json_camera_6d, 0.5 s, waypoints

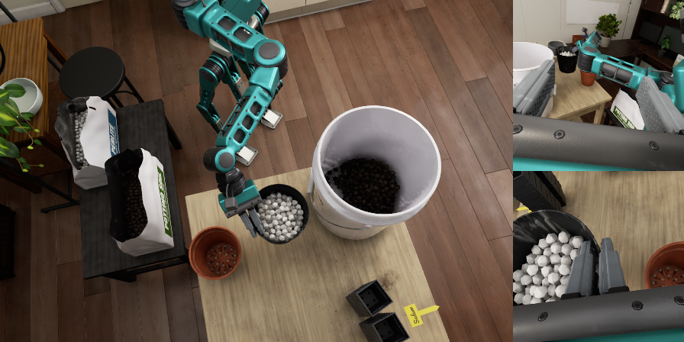R 0 148 960, 41 84 35, -90 44 1, 10. L 150 -682 942, -36 90 -25, -93 -31 21, 94. Camera 1257, -6 -36 -93
{"right": {"position": [0.000, 0.148, 0.960], "rotation": [0.151, 0.320, -0.935, -0.897, 0.442, 0.006], "gripper": 0.010}, "left": {"position": [0.150, -0.682, 0.942], "rotation": [-0.114, -0.309, -0.944, -0.926, -0.311, 0.213], "gripper": 0.094}}

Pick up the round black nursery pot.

{"right": {"position": [0.025, 0.070, 0.787], "rotation": [0.221, 0.291, -0.931, -0.875, 0.481, -0.057], "gripper": 0.000}, "left": {"position": [0.150, -0.682, 0.942], "rotation": [-0.114, -0.309, -0.944, -0.926, -0.311, 0.214], "gripper": 0.094}}
